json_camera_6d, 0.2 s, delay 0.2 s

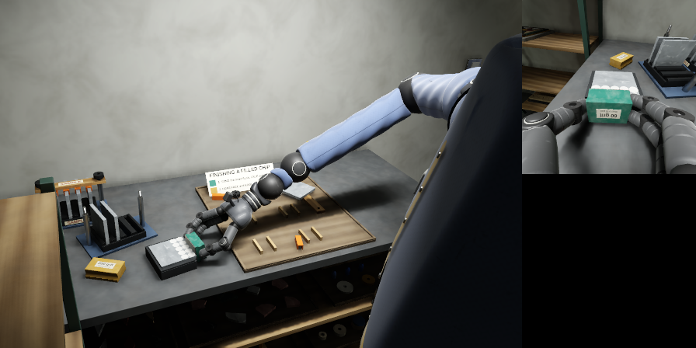R -175 196 1245, -77 60 -20, -52 -42 75, 61, tips 0 -43 176, 15 41 178, -15 41 178. Camera 1654, 5 -88 -46
{"arm": {"position": [-0.175, 0.196, 1.245], "rotation": [-0.366, -0.680, -0.636, -0.521, -0.416, 0.745], "gripper": 0.061, "thumb": [0.000, -0.043, 0.176], "index": [0.015, 0.041, 0.178], "middle": [-0.015, 0.041, 0.178]}}

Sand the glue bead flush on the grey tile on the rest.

{"arm": {"position": [-0.178, 0.195, 1.244], "rotation": [-0.365, -0.680, -0.636, -0.520, -0.418, 0.745], "gripper": 0.047, "thumb": [0.000, -0.023, 0.171], "index": [0.015, 0.024, 0.174], "middle": [-0.015, 0.025, 0.174]}}
